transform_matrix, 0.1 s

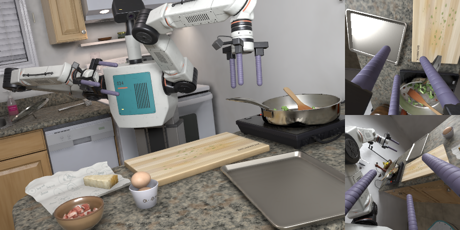R 420 46 279, 30 94 -16, 95 -30 0, 116. L 548 573 248, 26 0 -97, -56 -82 -15, 78. Camera 1677 731 424, -92 -33 -21, -31 94 -13
right matrix: 0.049 0.954 0.295 0.420 0.149 -0.299 0.942 0.046 0.988 -0.002 -0.157 0.279; gripper: 0.116
left matrix: 0.789 -0.557 0.258 0.548 -0.577 -0.817 0.001 0.573 0.211 -0.150 -0.966 0.248; gripper: 0.078

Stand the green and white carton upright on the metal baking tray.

right matrix: 0.048 0.954 0.295 0.420 0.149 -0.299 0.943 0.046 0.988 -0.002 -0.156 0.279
left matrix: 0.805 -0.548 0.226 0.594 -0.570 -0.820 0.043 0.570 0.162 -0.163 -0.973 0.222; gripper: 0.071
